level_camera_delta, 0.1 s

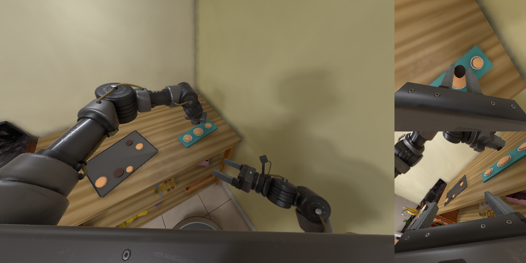R 97 492 224, -85 17 50, 50 57 65, 110. L 6 562 546, 12 87 48, 97 0 -25, 26. Base. Camera 648, 0 77 64, 100 0 0

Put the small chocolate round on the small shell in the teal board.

R500500500 L548508517501505500499 B500500500
